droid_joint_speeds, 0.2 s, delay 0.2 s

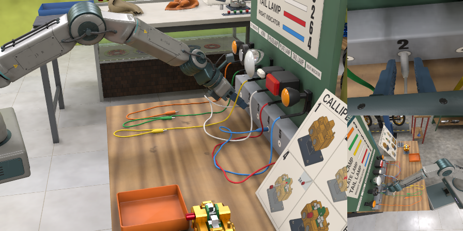R joints 18 59 15 66 -56 16 -131, 859 -159 48, 69 -20 -69, -26 -96 2, 26. Torso joints 467. Camera 129 -1277 639, 36 83 -43, 91 -41 -3

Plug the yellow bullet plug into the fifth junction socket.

[-0.21, -0.60, -0.40, 0.80, -0.11, -0.29, 0.44, 0.77, 0.000]
